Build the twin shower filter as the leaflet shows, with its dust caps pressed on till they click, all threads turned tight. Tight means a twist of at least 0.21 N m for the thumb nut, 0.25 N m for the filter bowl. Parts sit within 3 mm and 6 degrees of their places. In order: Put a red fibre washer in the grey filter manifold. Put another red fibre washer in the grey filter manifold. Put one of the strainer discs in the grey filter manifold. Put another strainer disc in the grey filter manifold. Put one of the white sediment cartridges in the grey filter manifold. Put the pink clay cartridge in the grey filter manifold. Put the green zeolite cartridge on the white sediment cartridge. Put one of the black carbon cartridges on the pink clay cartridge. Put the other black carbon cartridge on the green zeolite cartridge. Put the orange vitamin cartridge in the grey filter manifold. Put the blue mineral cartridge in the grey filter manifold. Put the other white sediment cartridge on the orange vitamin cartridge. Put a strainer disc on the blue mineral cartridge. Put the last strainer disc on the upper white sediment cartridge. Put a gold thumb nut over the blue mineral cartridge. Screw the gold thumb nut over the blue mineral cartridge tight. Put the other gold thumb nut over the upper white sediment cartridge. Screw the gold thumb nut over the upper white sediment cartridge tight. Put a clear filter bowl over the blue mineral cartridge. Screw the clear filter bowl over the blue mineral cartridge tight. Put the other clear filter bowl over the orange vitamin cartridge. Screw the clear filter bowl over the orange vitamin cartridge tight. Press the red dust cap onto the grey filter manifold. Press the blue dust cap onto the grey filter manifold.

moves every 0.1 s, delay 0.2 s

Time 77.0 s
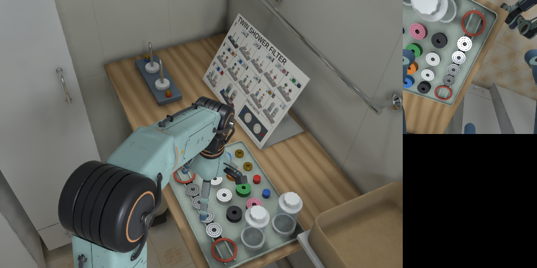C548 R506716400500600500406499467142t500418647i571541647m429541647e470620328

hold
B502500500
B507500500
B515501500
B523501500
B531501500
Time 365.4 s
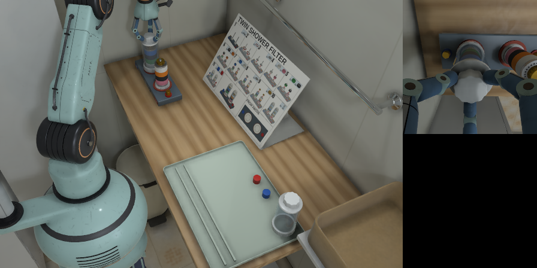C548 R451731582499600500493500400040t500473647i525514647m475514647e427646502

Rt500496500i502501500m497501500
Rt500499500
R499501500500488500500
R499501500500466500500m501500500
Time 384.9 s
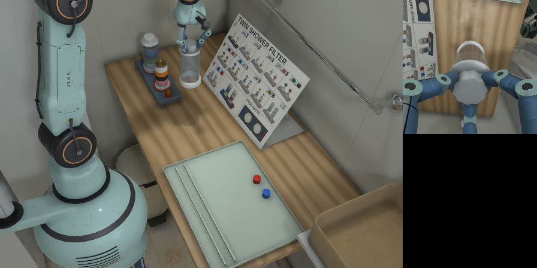C548 R491690516500600500400500493035t500475646i522513646m477513646e425619459

R473501542501482501500
R473504543501483501500
R472508545500484500500
R472510543500485500500
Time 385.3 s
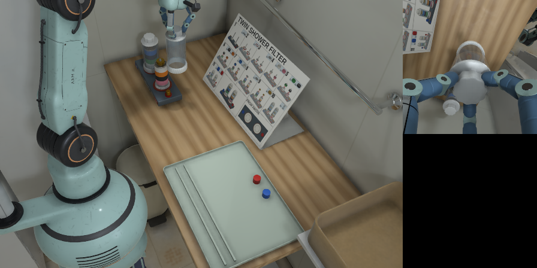C548 R479690534499600500406499466035t500475646i522513646m477513646e425621465

R475512538501488501500
R479513532501492501500
R485512523501496500500
R491509514
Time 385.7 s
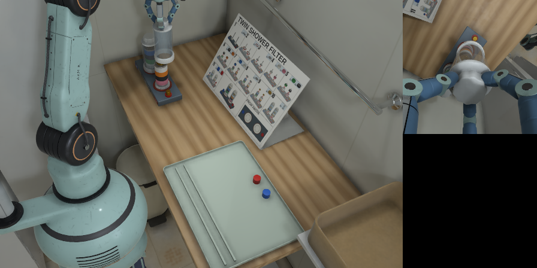C548 R467695551499600499415499448035t500475646i522513646m477513646e426625474

R496505506
hold
R500500500
hold
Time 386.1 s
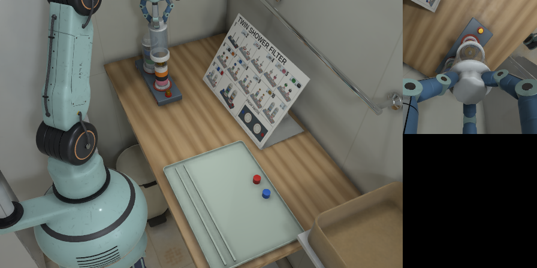C548 R463698557500600500416500446035t500475646i522513646m477513646e426628479

hold
R500502500
R501505500
R501507501
R500508501
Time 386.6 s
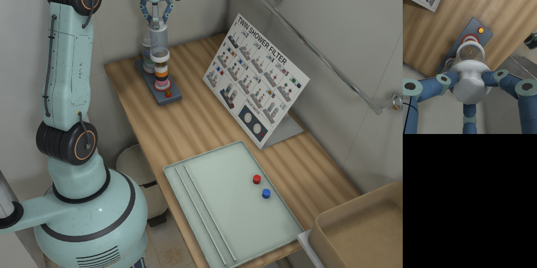C548 R463699557499600500416500446035t500475646i522513646m477513646e426628479

R500511500
R500514500
R500520500
R500525500
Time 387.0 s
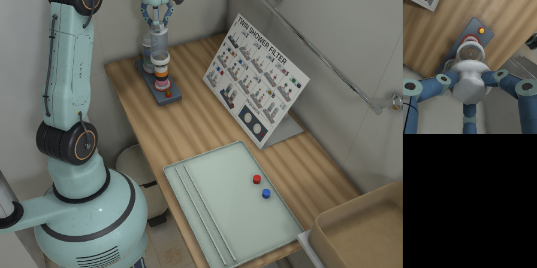C548 R464703557499600500416499446035t500475646i522513646m477513646e426628479

R500528500
R499528500
R499528500
R500528500
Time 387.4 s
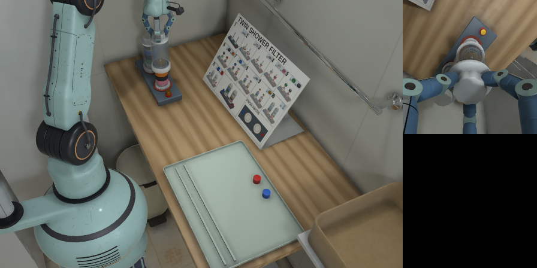C548 R464713557499600500416499446035t500475646i522513646m477513646e427629481

R500526500
R500522500
R500517500
R500510500
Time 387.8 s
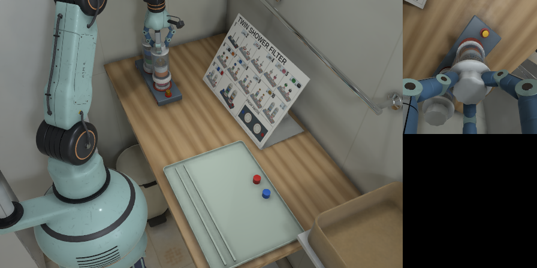C548 R463725557499600500416499446035t500475646i522512646m477513646e428631484

R500504499
R500501501
hold
hold
